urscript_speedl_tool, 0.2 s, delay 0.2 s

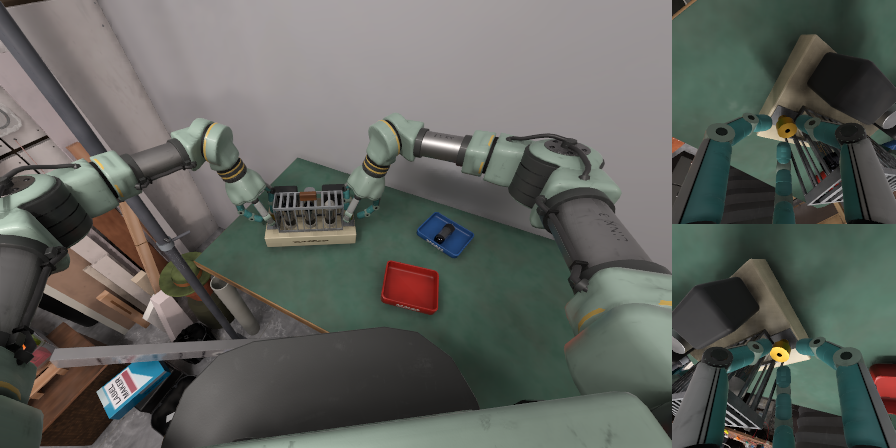R 45 523 479, -29 96 -2, 52 14 -84, 33, tips 0 -24 147, 21 12 146, -21 12 146. L -183 523 467, 29 96 1, 43 -14 89, 32, tips 0 24 147, 21 -12 146, -21 -12 146. Base. Head -6 50. Camera 608, 0 77 64, 100 0 0

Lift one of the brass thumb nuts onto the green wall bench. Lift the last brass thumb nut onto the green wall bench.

speedl(in_tool([0.000, 0.000, 0.000, 0.00, 0.00, 0.00]), a=5) # right
rq_move(195) # right
set_thumb([0.000, 0.000, 0.000]) # right
set_index([0.000, 0.000, 0.000]) # right
set_middle([0.000, 0.000, 0.000]) # right
speedl(in_tool([0.000, 0.000, 0.000, 0.00, 0.00, 0.00]), a=5) # left
rq_move(196) # left
set_thumb([0.000, 0.000, 0.000]) # left
set_index([0.000, 0.000, 0.000]) # left
set_middle([0.000, 0.000, 0.000]) # left
set_base([0.000, 0.000, 0.00])
set_head([0.00, 0.00])
